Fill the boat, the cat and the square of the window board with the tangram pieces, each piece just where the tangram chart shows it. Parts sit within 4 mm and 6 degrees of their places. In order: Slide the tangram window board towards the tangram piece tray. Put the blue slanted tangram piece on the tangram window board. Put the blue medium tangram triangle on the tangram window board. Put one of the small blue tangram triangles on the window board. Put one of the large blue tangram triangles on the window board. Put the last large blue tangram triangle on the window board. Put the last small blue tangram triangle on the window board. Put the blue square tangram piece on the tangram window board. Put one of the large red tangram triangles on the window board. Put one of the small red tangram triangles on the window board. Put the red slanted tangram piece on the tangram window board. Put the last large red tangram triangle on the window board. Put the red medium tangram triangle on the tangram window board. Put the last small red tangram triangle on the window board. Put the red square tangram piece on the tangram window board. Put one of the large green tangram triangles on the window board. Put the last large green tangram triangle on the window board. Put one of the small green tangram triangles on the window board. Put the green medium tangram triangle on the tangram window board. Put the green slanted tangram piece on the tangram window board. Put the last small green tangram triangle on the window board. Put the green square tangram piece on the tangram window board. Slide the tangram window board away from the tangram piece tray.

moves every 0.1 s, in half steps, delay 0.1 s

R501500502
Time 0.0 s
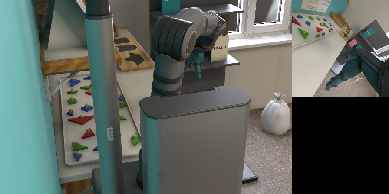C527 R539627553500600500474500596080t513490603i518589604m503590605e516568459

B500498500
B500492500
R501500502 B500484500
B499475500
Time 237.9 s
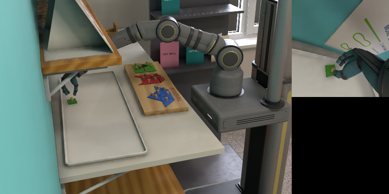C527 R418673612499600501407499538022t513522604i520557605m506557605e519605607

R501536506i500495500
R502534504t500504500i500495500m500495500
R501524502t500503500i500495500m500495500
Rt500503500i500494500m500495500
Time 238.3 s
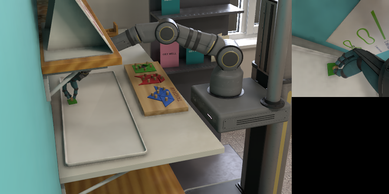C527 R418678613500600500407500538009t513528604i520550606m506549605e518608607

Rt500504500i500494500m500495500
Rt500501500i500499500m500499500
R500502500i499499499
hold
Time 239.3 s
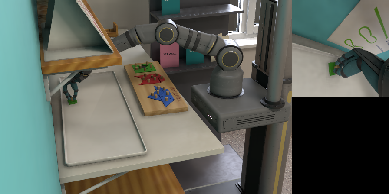C527 R418678613500600500407500538007t513528604i520548605m506548605e518607607

R517444521500506500500e520458515
R541444547500514500500e534436519
R565454575500524500500
R588466604500532500500
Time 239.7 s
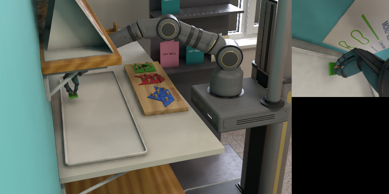C527 R421670617500600500409500541007t513528604i520548605m506548605e522599610

R607478624500540500500
R617488637499542498500
R622494641499544498500
R623498643499546498500
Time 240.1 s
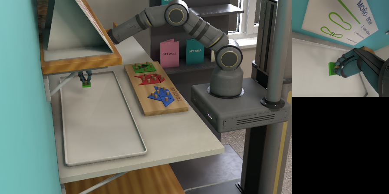C527 R434667632500600500417500556006t513528604i520548605m506548605e530590611

R622500641499546498500
R622500641499546498500
R623500643501546497500
R623500643502546499500
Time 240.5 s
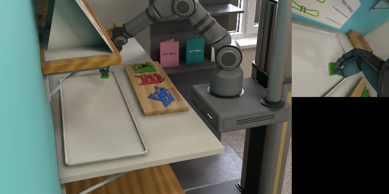C527 R453667654500600500433500574006t513528604i520548605m506548605e537582614

R622500641502544499500t499502500i500499500
R622500641500544500500
R621504639499544498500
R613506632500542500500
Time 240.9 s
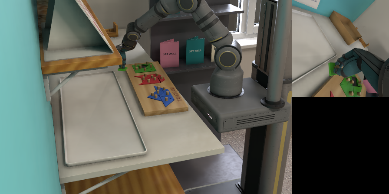C527 R471667676500600500452500588007t512528605i520548606m506548605e542579618

R602512619501538497500e511506541
R583514598502532499500
R564514573502524499500
R541510547500516500500
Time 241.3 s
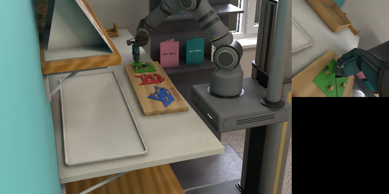C527 R488668695500600500471500596007t512529605i520548606m506548605e544580624

R524508526
R511504513
hold
hold
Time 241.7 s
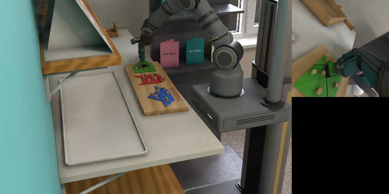C527 R493670701500600499478501598007t512529605i520548606m506548605e544581626

hold
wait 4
Rt501502499m500499499
hold
hold
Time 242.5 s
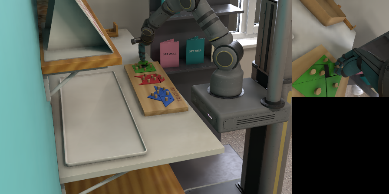C527 R493670701500600500478500598006t512529604i520548606m506548605e544581626

hold
R498504496503498505500
R497508495504496509500
R497516495
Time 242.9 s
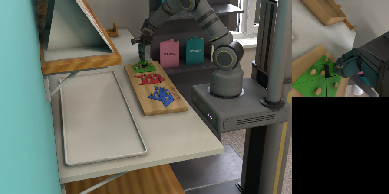C527 R493670701500600500478500598006t513529604i520548606m506548605e544581626

R498520496
R499524498
R500522500
R500518500
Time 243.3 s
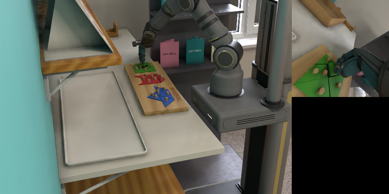C527 R493673701496600501476498597006t513529604i520548606m506548605e543581625

R500514500
R500510500
hold
R498504501
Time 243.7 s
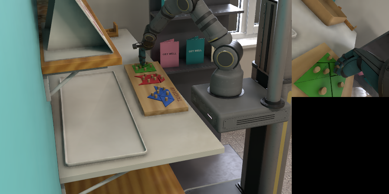C527 R493675701496600501476498597006t513529604i520548606m506548605e542582626

hold
R498502501
hold
hold
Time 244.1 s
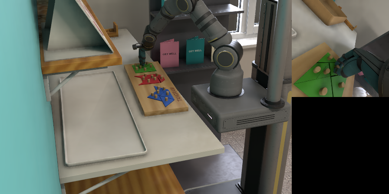C527 R493676701496600501476498597006t513529604i520548606m506548605e541583626

hold
hold
Rt500501500i500499500
R500502500t500499500i500499500m500499500
Ri500501500m500501500
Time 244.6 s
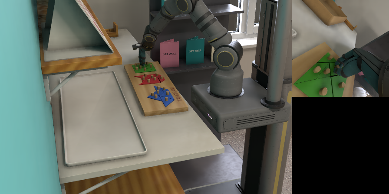C527 R493676701496600501476498597007t513528604i520548606m506548605e541583626

Rt500498500i500502500m500502500
Rt500498500i500503500m500503500
R499496498t500497500i500504500m500504500
R499484498t500494500i500508500m500508500
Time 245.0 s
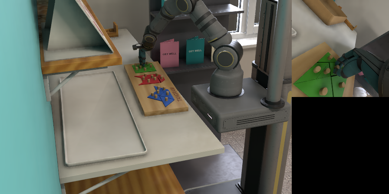C527 R493676701496600501476498597011t512526604i520550606m506550605e541583626

R499472498t500496500
R499458498
R500450496i500502499
R503448488
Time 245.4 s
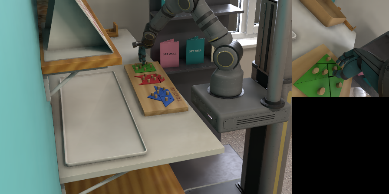C527 R493671701496600501476498597022t512522604i520557606m506557605e544580625

R506452479
R505466482
hold
hold
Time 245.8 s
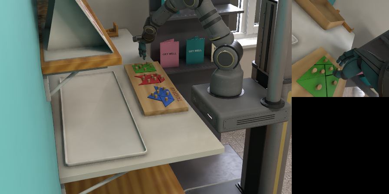C527 R494665698496600502476498597023t512522604i520558605m506557605e547578623

R499498498
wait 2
R491496482500494496500t500494500i500505500m500506500
R484492463499488494500t500488500i500511500m500512500
R473484431501478493500t500483500i500516500m500516500
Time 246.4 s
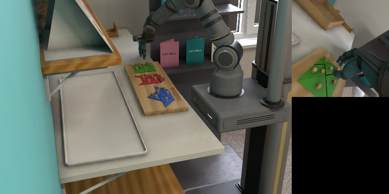C527 R493665697497600501475498597028t512519604i520560605m506560605e548577622

R465478404505468496500t500482500i500518500m500518500
R459474373508458498500t500481500i500518500m500518500
R455470353509450500500t500483499i500516499m500517500
R458468336509446500500
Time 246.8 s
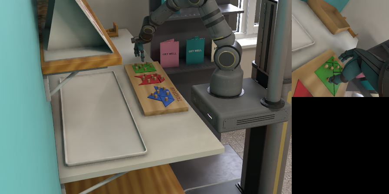C527 R489662686499600503462497593066t512500605i520579605m506579605e551574617

R462466330509444500500
R467466327509444500500
R474466326510444497500
R480466325510444497500
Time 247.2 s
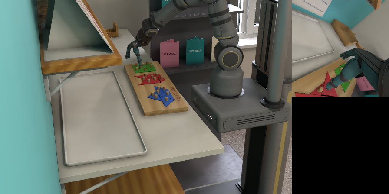C527 R482656657497600509435491575080t512490603i520589604m506590605e565569609

R486466325510444497500
R493466325509444496500
R499466325511444495500
R506466328511444495500
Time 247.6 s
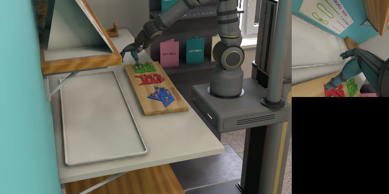C527 R480652634495599513418489555080t512490603i520589604m506590605e572567608

R512468328511444495500
R518466331510444493500
R524466333510444493500
R529466335511444490500
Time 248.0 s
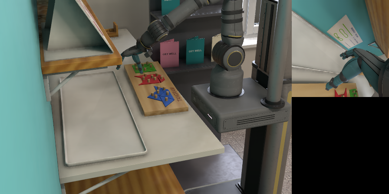C527 R482647608493598517405488528080t512490603i520589604m506590605e579567608

R532466338511444490500
R539466341511444490500
R543466346511446490500
R545468358511448490500
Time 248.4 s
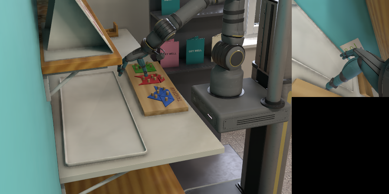C527 R487641580492597522400493495080t512490603i520589604m506590605e581567608

R544472374509454491500
R536478400507462492500
R529482426505472493500
R518488451502482495500
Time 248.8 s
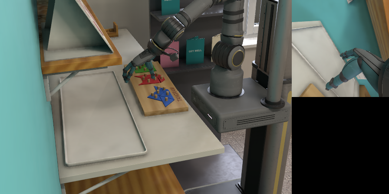C527 R494636561490596525404498471080t512490603i520589604m506590605e580567607

R511492472501488497500
R505496487
hold
hold
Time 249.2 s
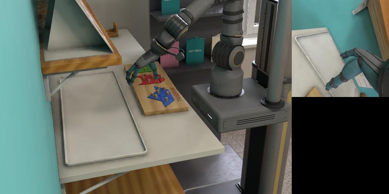C527 R496635556490596525406499465080t512490603i520589604m506590605e580567606

hold
R498500501
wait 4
R499500503
hold
hold
B499500500
B492498500
B480494500
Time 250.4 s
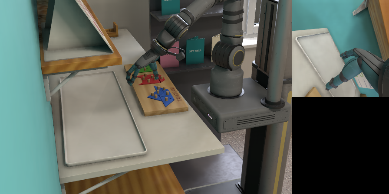C527 R496635556490596525407499465080t512490603i520589604m506590605e581567607

R502498504 B465489500
R503496505500500500500 B453485500
B444483499
B440482499
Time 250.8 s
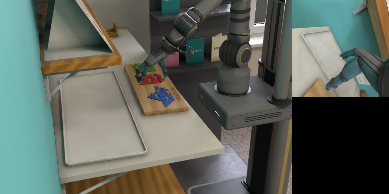C527 R509635565490596525406500465080t512490603i520589604m506590605e596567616

R501500502 B440482499
B445483500
B455486500
B467490500
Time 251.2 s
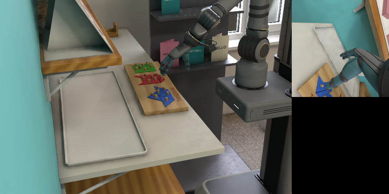C527 R528635577490596525406500465080t512490603i520589604m506590605e612567626

B482494500
hold
hold
hold
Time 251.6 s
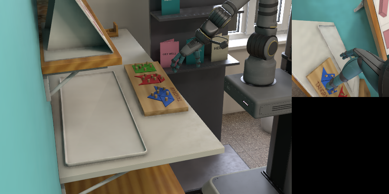C527 R536635582490596525406500465080t512490603i520589604m506590605e620567631

hold
hold
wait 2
R498504501
R498514501e500514500
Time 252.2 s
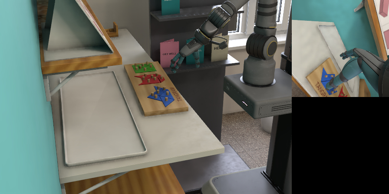C527 R535635581490596525406500465080t512490603i520589604m506590605e620567631

R498528501e500530500
R498546501e500546500
R498560501e499554498
R498568501e497558499
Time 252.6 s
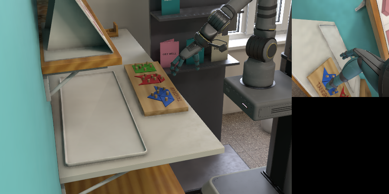C527 R535640581490596525406500465080t512490603i520589604m506590605e619572631

R499568503e499560498
R498562501e500560500
R498562501e500560500
R498560501e500560500
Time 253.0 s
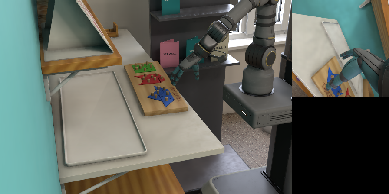C527 R535650581490596526406500465080t512490603i520589604m506590605e619582631

R498560501e500560500
R498558501e500560500
R500558500e501560502
R500558500e501560502
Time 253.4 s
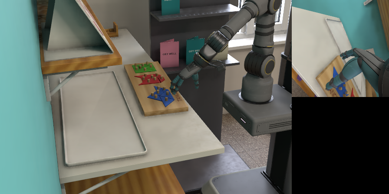C527 R535659581490596526406500465080t512490603i520589604m506590605e619591631

R498558501e501560502
R499552503e503560501
R498540501e504554503
hold
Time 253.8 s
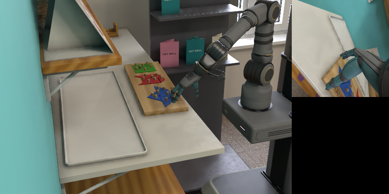C527 R535668581490596525406500465080t512490603i520589604m506590605e619600631

hold
hold
hold
hold
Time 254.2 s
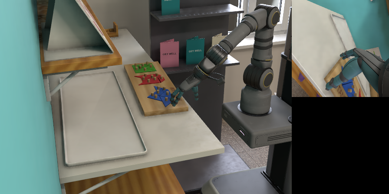C527 R535670581490596525406500465080t512490603i520589604m506590605e620602631

R477508498500504500500
R454516491500506500500
R429530486500508500500
R418540482
R423548484
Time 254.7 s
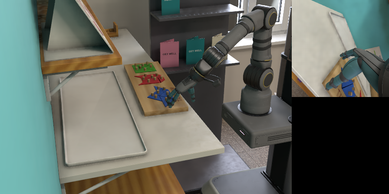C527 R529673580491596526405500467080t512490603i520589604m506590605e612603626

R438550488
R459544493
R479534497
R489520505
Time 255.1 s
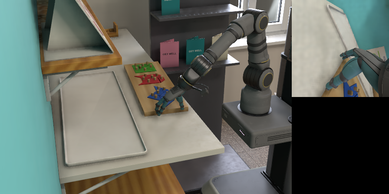C527 R520679578491596526405500468080t512490603i520589604m506590605e605604622

R494510512
R494504519
R494500521
R494500521
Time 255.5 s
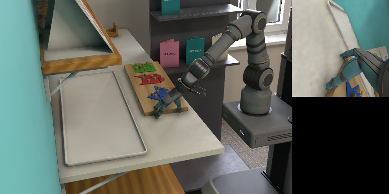C527 R518682579491596526405500468080t512490603i520589604m506590605e604604621

R495500522
R493500526
R490500534
R488502548
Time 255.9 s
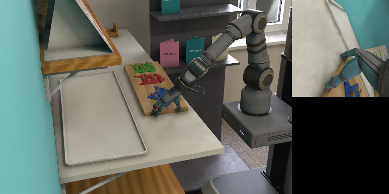C527 R518681582491596526405500468080t517490603i520589604m506590605e605604622

R485504561t493500500
R479504581t489500500m497500500
R477504589t488500499
R473502600t487500499m496499500
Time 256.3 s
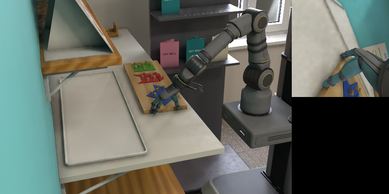C527 R516681588491596526405500468080t520489603i520589604m508590605e606604624

R471502610t486501499
R471502614t486501499
R470500617t486502499
R470500617t487502499
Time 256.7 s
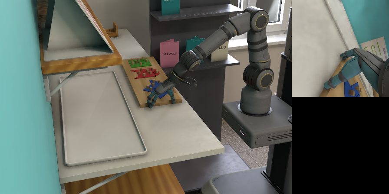C527 R512682605491596525405500469080t515489603i520589604m504590605e607603627

R470498617t487502499
R469498615t488502499m500500501
R469498615t487502498m501500500
R469498615
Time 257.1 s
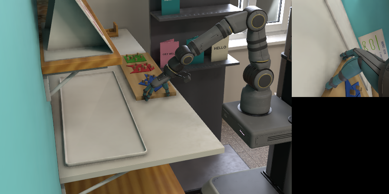C527 R508682619491596525405500469080t513490603i520589604m504590605e606603629

R469498615m501500500
R469498615t489501498
R470498612
R472496607t491501498
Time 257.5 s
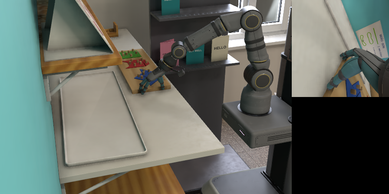C527 R504682636491596525405500469080t510491603i520589604m505590605e603604631

R474496597t492501498
R478498582t494500499
R483498566t497500499
R486498549t499499499
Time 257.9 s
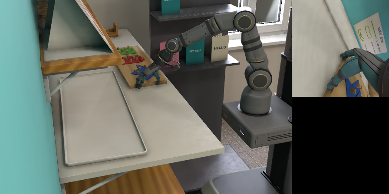C527 R500682650491596525405500469080t510491603i520589604m506590605e598605634

R491498536t499499499
R493498523t497499499
Rt499499499m497500500
Rt496499499
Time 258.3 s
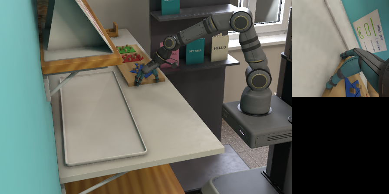C527 R498682656491596525405500468080t513491602i520589604m508590605e596606636

Rt497499499m496500500
Rt499499499m495500500
Rt497499499
Rt495499499m494500500
R495500513t496499499
